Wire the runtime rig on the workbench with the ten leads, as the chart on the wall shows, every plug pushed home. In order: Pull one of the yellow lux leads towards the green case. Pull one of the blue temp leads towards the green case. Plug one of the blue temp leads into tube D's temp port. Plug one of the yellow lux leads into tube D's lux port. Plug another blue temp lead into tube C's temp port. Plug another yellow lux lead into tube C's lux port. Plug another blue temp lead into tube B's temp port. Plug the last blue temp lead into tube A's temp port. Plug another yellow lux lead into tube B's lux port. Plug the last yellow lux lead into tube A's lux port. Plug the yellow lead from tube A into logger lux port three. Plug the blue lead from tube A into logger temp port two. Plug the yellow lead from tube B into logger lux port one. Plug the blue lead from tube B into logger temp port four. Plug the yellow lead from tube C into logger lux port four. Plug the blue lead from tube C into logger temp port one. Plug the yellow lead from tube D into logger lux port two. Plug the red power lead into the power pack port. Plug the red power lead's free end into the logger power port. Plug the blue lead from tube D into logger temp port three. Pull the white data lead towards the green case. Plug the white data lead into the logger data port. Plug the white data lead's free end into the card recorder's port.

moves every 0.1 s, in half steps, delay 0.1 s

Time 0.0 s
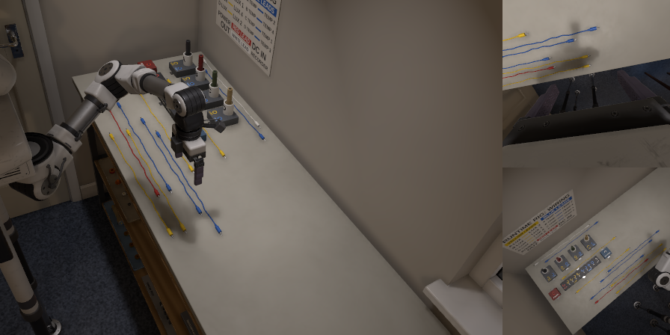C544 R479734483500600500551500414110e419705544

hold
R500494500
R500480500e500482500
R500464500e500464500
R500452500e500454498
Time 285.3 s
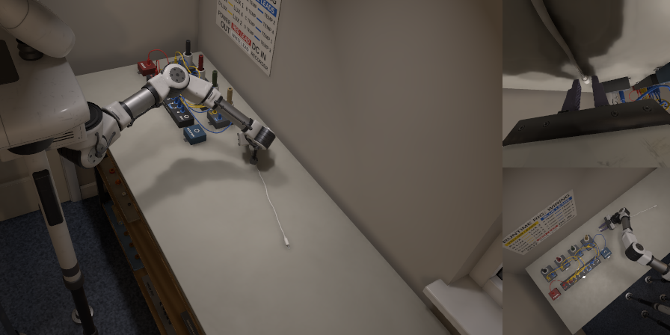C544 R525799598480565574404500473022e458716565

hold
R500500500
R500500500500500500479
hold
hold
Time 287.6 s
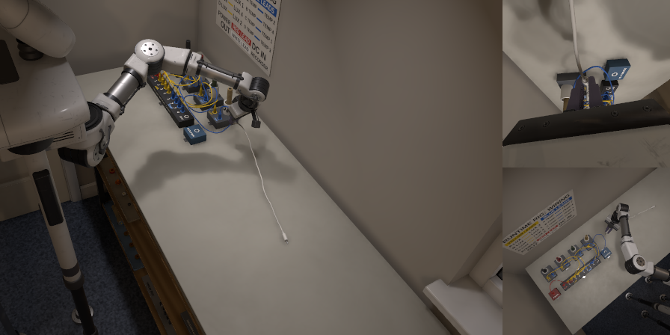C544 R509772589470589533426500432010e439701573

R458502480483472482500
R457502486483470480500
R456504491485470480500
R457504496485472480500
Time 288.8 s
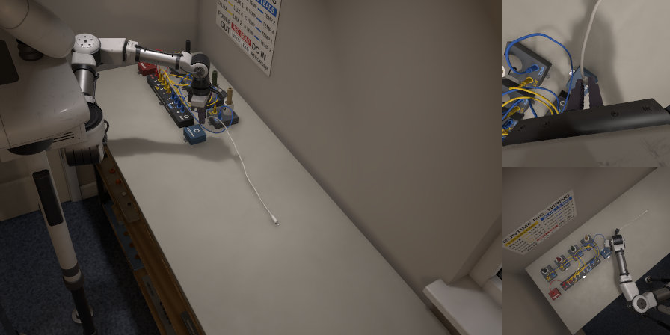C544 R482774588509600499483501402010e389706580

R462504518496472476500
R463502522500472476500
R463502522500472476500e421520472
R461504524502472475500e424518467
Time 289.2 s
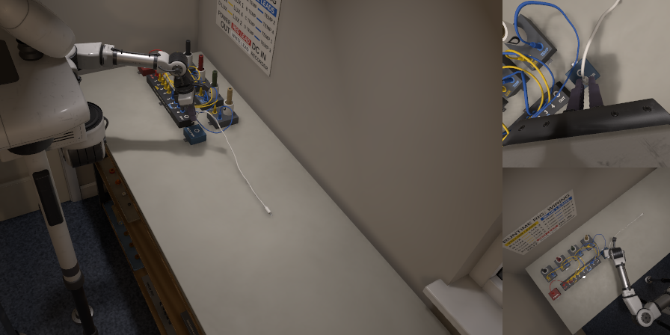C544 R474774592527596501504500400010e371711576

R462504526504472475500e424524463
R462504528504472475500e431526462
R460502530504472475500
R459504537507472477500
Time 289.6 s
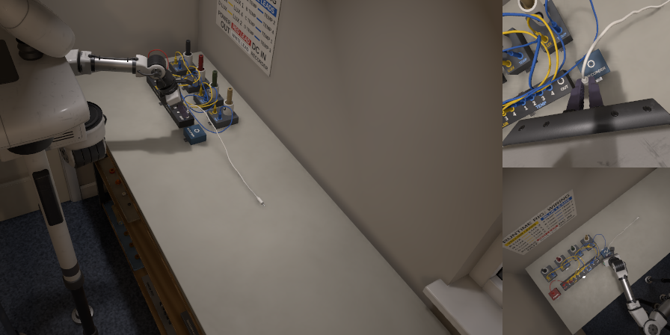C544 R466775598544589511525500403010e355716569

R462506542509472478500
R472508553511472478500
R487512561511474478500e477534481
R517520556506484487500
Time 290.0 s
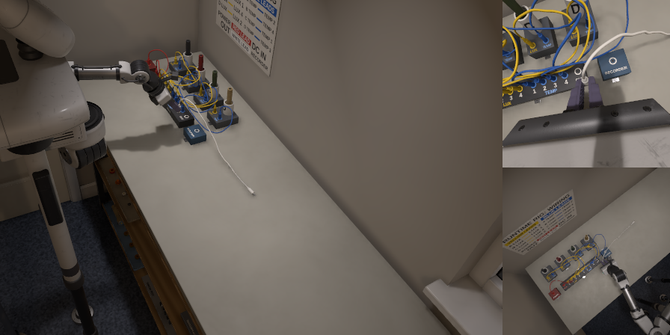C544 R459777609554580527545500411010e343724560

R541526542503494495500
R538528524
R518526509
R505514503
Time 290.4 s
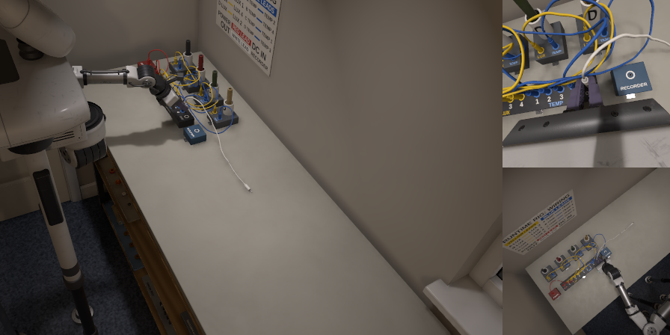C544 R465782616556577532549500413010e348729564

hold
hold
hold
hold
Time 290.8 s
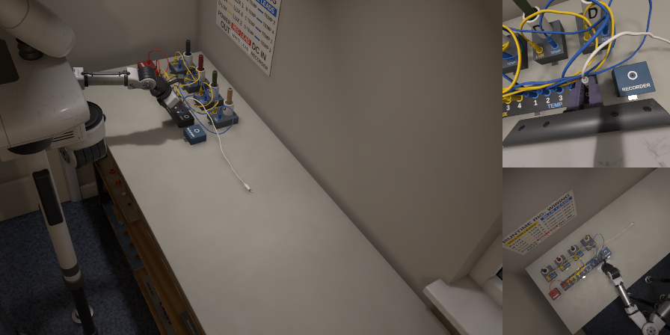C544 R465783617556577532549500413010e348730565

R502506498498500500500
R504512497496500501500
R502514500
R502510500
R500508500
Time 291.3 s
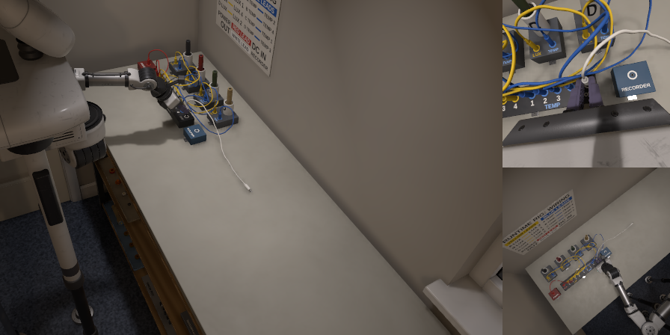C544 R466785616556577531549499413010e349731565

R500508500
R500510500
R500510500
hold
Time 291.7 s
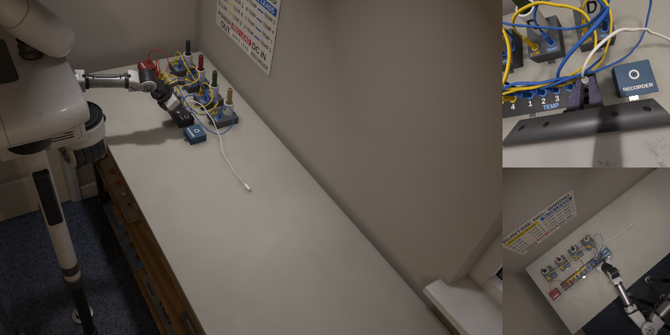C544 R466787616556577531549499413010e349733565

hold
R500514498e502500502
R500524498e502504502
R500528498
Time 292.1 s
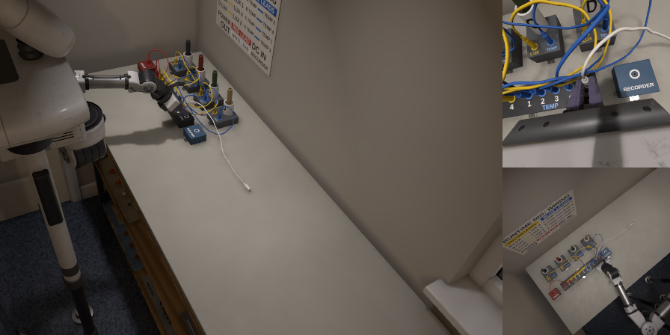C544 R466788616556577531549499413010e349733565

R498530498
R500528498
hold
R500514498
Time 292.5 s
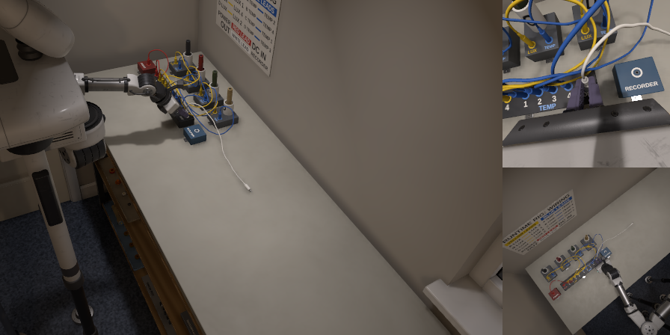C544 R466790616557576532549499413010e348735565

R500508498
R500504500
R500500500
hold
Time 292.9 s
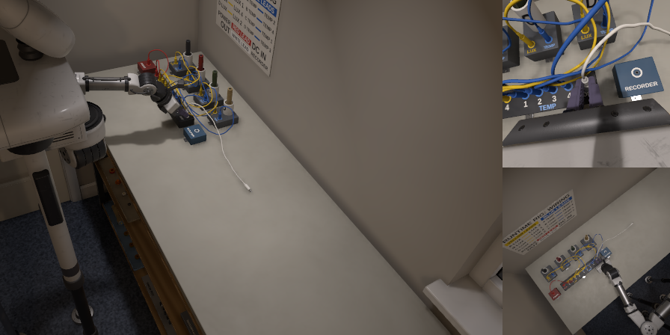C544 R466790616556577531549499413010e349734565

hold
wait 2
R500500498500500500511
hold
hold
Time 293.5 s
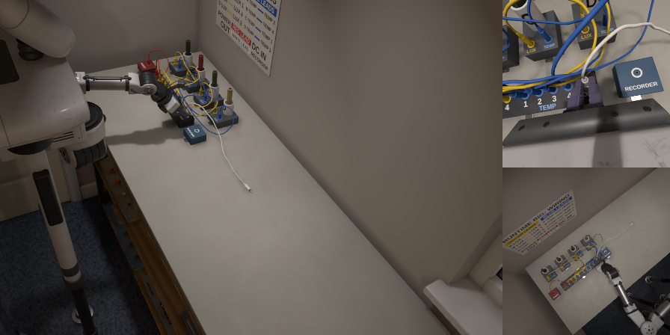C544 R466790616556577531549499413010e349734565

hold
hold
R500500502
hold
hold
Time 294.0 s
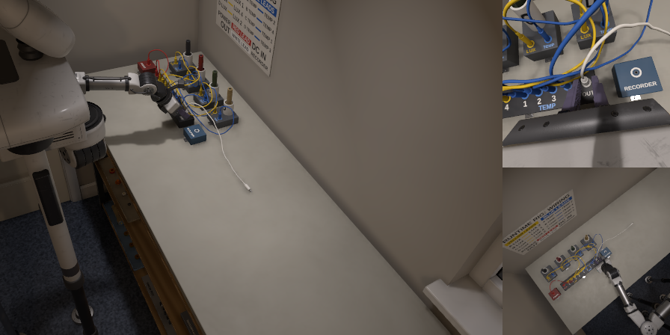C544 R466789616556577531549499413021e349734565

hold
R487484492
R471464484
R453444473498498502500e459456468
R450438461497496505500
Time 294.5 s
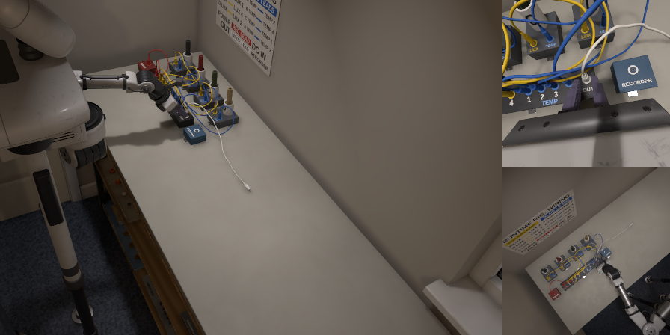C544 R463786615556577531549499413021e346732563

R480454446494488511500
R519476436488478516500
R541492439485474521500e560442547
R542498447483474521500
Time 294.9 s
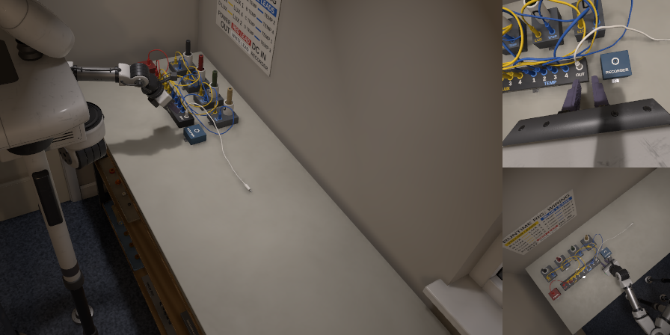C544 R458776604547582532558499418021e344721561

R539496452483474519500
R538496456481472519500
R538498460481472519500
R537500462480474517500e582472534
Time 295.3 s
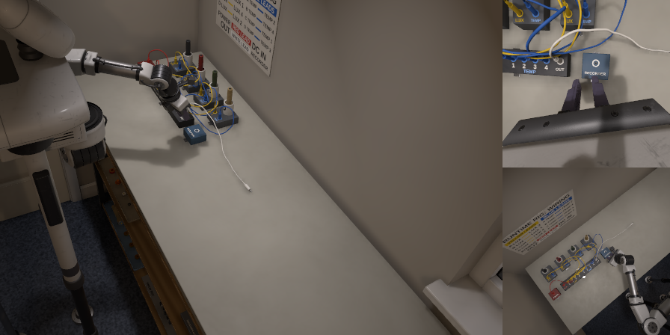C544 R467775593527592528573499432021e361711572

R535500464478474516500
R533498465478474514500
R533498465478474514500
R533500467477472512500
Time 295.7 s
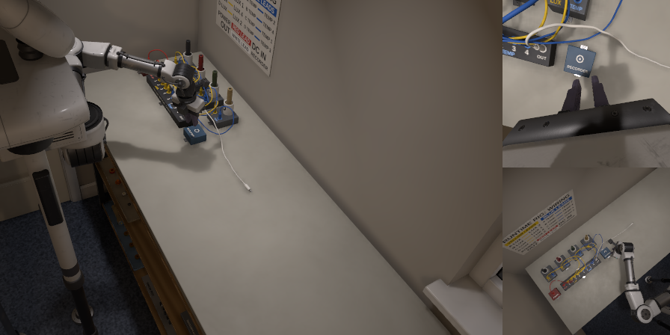C544 R474775585511598517586499448021e378707578

R534500469477472510500
R534500469475474510500e554506512
R532500469475474508500e548506509
R532500469475474506500
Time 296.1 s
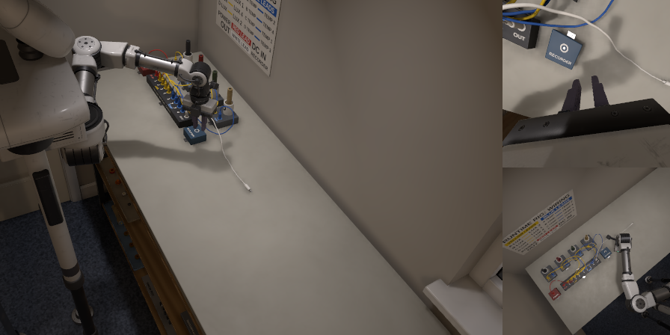C544 R482775578501600501594500467021e391708581

R532500471475474506500
R534500471474472504500
R534502469474472502500
R532502471474474502500
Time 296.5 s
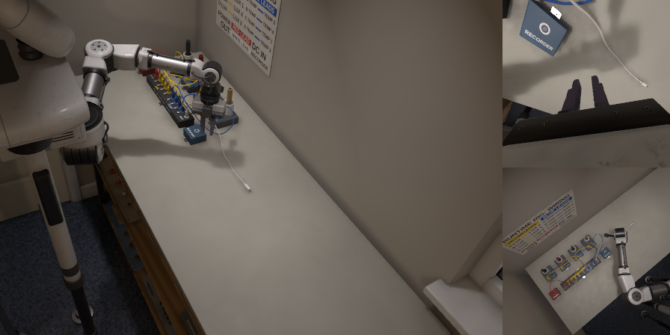C544 R489775571498598481599500487021e399712583

R532502471476474500500e517522504
R534502471475474498500e510520502
R534502469473474498500
R534504469473472496500
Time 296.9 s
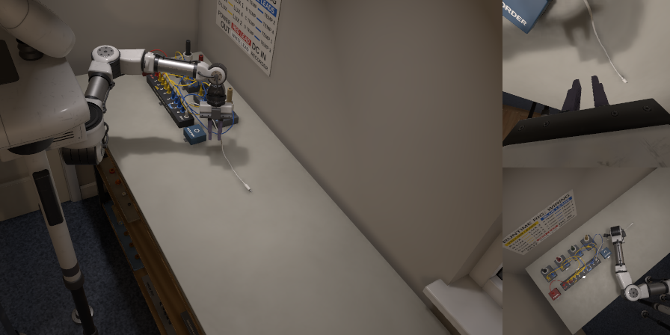C544 R496775564503593463600500507021e403717584

R536506468475472494500
R536508468475474494500
R537508466474474492500
R539510464476472490500
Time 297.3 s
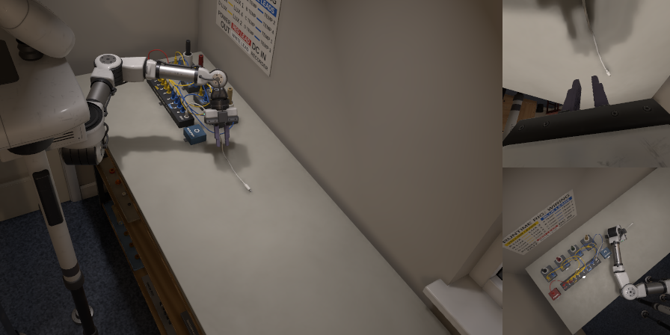C544 R503776557515584447596500528021e404725584

R539514462476472490500e488544498
R542520459478474489500e493544497
R548532454480476489500e495554495
R547542452482478489500e503556493
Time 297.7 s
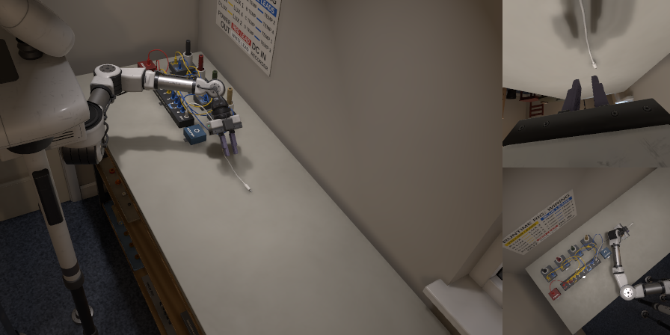C544 R512779549532572438588500547021e402735584

R536548460489486492500e509546493
R522546474e511532494
R510528486e510516497
R504510497e504504499
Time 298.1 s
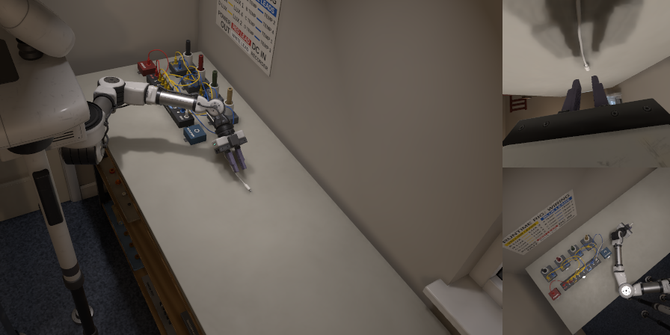C544 R520789540543564436583500556021e404745583

R500502500e504496501
hold
hold
R515512479
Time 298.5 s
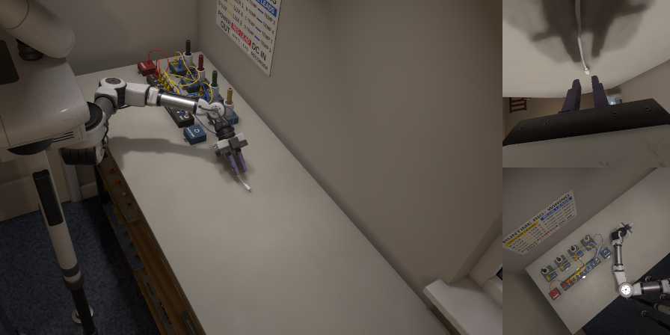C544 R521790540543564436583500556021e405745583

R530526461
R530534459
R522532472
R512524484
